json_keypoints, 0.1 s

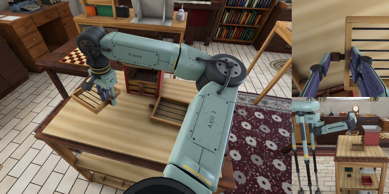R 581 263 119, 1 0 -100, 33 94 0, 37. Base. Camera 235 20 537, 68 17 -71, 25 -97 0
{"arm": {"points": [579.6, 263.0, 239.4, 571.4, 236.1, 119.3, 590.5, 290.1, 119.6]}, "base": [0.0, 0.0, 0.000]}

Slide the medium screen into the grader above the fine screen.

{"arm": {"points": [554.4, 239.5, 254.5, 548.0, 230.4, 134.5, 560.7, 247.7, 134.5]}, "base": [-0.1, 0.0, 0.000]}
